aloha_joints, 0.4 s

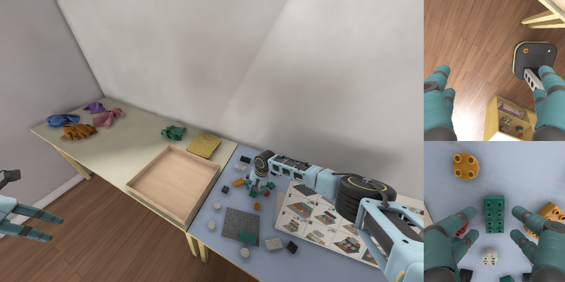R joints 62 33 -91 61 76 -65 -29, 534 -237 47, 0 0 -100, 48 88 0, 45, tips 18 -31 131, 19 31 131, -19 31 131, -19 -31 131. L joints 99 117 -88 131 -87 100 -76, 272 450 338, 0 0 -100, 0 -100 0, 112, tips 19 66 131, 19 -66 131, -19 -66 131, -19 66 131. Torso joints 770. Base. Camera 137 -1 737, 74 -2 -67, -3 -100 0
[1.732, 2.039, -1.538, 2.281, -1.514, 1.749, -1.326, 1.00, 0.019, 0.066, 0.131, 0.019, -0.066, 0.131, -0.019, -0.066, 0.131, -0.019, 0.066, 0.131, 1.086, 0.568, -1.591, 1.072, 1.333, -1.134, -0.509, 0.40, 0.018, -0.031, 0.131, 0.019, 0.031, 0.131, -0.019, 0.031, 0.131, -0.019, -0.031, 0.131, 0.770, 0.000, 0.000, 0.000]

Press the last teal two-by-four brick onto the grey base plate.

[1.732, 2.039, -1.539, 2.281, -1.514, 1.749, -1.326, 1.00, 0.019, 0.066, 0.131, 0.019, -0.066, 0.131, -0.019, -0.066, 0.131, -0.019, 0.066, 0.131, 1.081, 0.563, -1.592, 1.062, 1.329, -1.124, -0.524, 0.41, 0.018, -0.031, 0.131, 0.019, 0.031, 0.131, -0.019, 0.031, 0.131, -0.019, -0.031, 0.131, 0.770, 0.000, 0.000, 0.000]
